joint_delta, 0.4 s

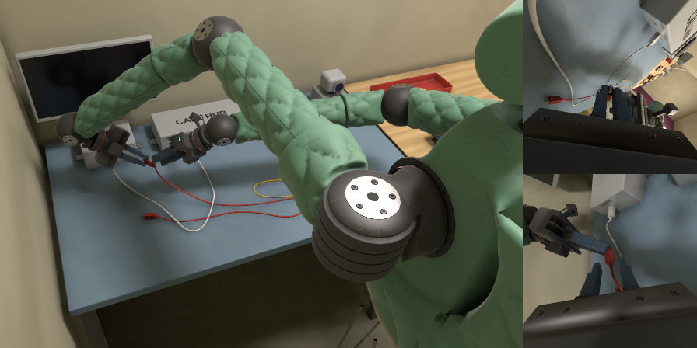R joints 66 4 -90 81 -131 29 78, 771 405 112, 30 79 -54, 32 -62 -72, 31. L joints 95 0 133 72 80 103 -50, 800 449 101, -19 -78 -60, 35 -63 70, 11. Torso joints 746. Base. Camera -269 584 1042, 65 -32 -69, -39 -92 5

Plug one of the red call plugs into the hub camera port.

R502499495499498497506500 L498500500498501499501489 T501 B500500500
